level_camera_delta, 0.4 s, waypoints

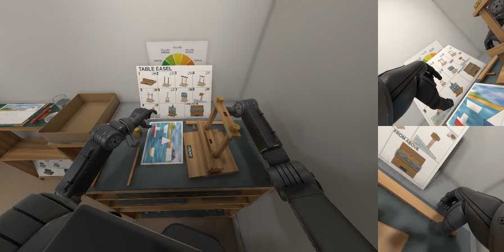R 202 499 522, -13 99 2, -4 -3 100, 38, tips 13 14 104, 18 64 105, 3 65 105, -10 65 102, -23 67 91. L -164 392 415, 31 77 56, -36 64 -67, 34, tips 13 -7 104, 12 -71 105, 5 -37 63, -8 -33 56, -18 -33 50. Base. Head 17 46. Camera 539, 0 72 69, 100 0 0

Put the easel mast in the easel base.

R499518500500500500501t500500500m500500500r500500500l500500500 L500500500500500500501t500500500i500501500r500500500l500500500
